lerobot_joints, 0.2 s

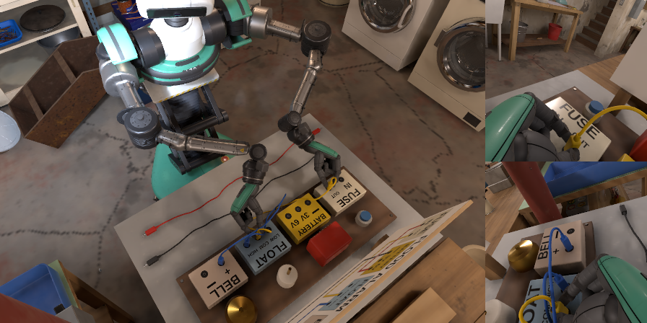R joints 97 10 -90 63 31 -93 172, 738 -93 74, 82 5 -58, -7 -98 -18, 1, tips 14 35 124, 16 56 126, 7 45 63, -11 44 56, -22 42 51. L joints 104 42 -102 96 -154 70 -22, 711 182 72, 73 -32 -60, -41 -91 0, 0, tips 17 -38 124, 17 -59 125, 7 -45 62, -10 -43 55, -22 -42 50. Torso joints 170. Base. Camera 1037 -317 982, -48 28 -83, 50 87 1
{"right_j1.pos": 96.9, "right_j2.pos": 9.8, "right_j3.pos": -89.7, "right_j4.pos": 63.1, "right_j5.pos": 30.5, "right_j6.pos": -92.9, "right_j7.pos": 171.6, "right_grip.pos": 1, "right_thumb_x.pos": 14.3, "right_thumb_y.pos": 35.0, "right_thumb_z.pos": 124.4, "right_index_x.pos": 16.4, "right_index_y.pos": 56.0, "right_index_z.pos": 125.6, "right_middle_x.pos": 6.7, "right_middle_y.pos": 45.2, "right_middle_z.pos": 62.7, "right_ring_x.pos": -10.6, "right_ring_y.pos": 43.6, "right_ring_z.pos": 55.7, "right_little_x.pos": -22.0, "right_little_y.pos": 42.0, "right_little_z.pos": 50.7, "left_j1.pos": 103.9, "left_j2.pos": 42.1, "left_j3.pos": -102.4, "left_j4.pos": 96.1, "left_j5.pos": -153.8, "left_j6.pos": 69.8, "left_j7.pos": -21.9, "left_grip.pos": 0, "left_thumb_x.pos": 16.5, "left_thumb_y.pos": -37.7, "left_thumb_z.pos": 123.5, "left_index_x.pos": 16.5, "left_index_y.pos": -58.8, "left_index_z.pos": 125.3, "left_middle_x.pos": 6.5, "left_middle_y.pos": -45.2, "left_middle_z.pos": 62.4, "left_ring_x.pos": -9.9, "left_ring_y.pos": -43.2, "left_ring_z.pos": 55.3, "left_little_x.pos": -22.1, "left_little_y.pos": -41.9, "left_little_z.pos": 50.3, "t1.pos": 170.4, "forward.pos": 0.0, "left.pos": 0.0, "turn_left.pos": 0.0}

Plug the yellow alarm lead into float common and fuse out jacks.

{"right_j1.pos": 96.3, "right_j2.pos": 8.5, "right_j3.pos": -90.0, "right_j4.pos": 60.5, "right_j5.pos": 31.1, "right_j6.pos": -91.6, "right_j7.pos": 170.8, "right_grip.pos": 0, "right_thumb_x.pos": 19.2, "right_thumb_y.pos": 69.3, "right_thumb_z.pos": 108.2, "right_index_x.pos": 23.4, "right_index_y.pos": 23.5, "right_index_z.pos": 107.8, "right_middle_x.pos": 6.7, "right_middle_y.pos": 45.2, "right_middle_z.pos": 62.8, "right_ring_x.pos": -10.8, "right_ring_y.pos": 43.7, "right_ring_z.pos": 55.4, "right_little_x.pos": -22.2, "right_little_y.pos": 41.8, "right_little_z.pos": 51.2, "left_j1.pos": 103.3, "left_j2.pos": 41.2, "left_j3.pos": -102.7, "left_j4.pos": 94.6, "left_j5.pos": -153.0, "left_j6.pos": 68.9, "left_j7.pos": -22.5, "left_grip.pos": 0, "left_thumb_x.pos": 18.8, "left_thumb_y.pos": -68.5, "left_thumb_z.pos": 108.0, "left_index_x.pos": 22.3, "left_index_y.pos": -27.0, "left_index_z.pos": 108.3, "left_middle_x.pos": 6.4, "left_middle_y.pos": -45.4, "left_middle_z.pos": 63.1, "left_ring_x.pos": -10.1, "left_ring_y.pos": -43.4, "left_ring_z.pos": 55.2, "left_little_x.pos": -21.7, "left_little_y.pos": -41.9, "left_little_z.pos": 50.2, "t1.pos": 168.8, "forward.pos": -0.2, "left.pos": -0.1, "turn_left.pos": 0.0}
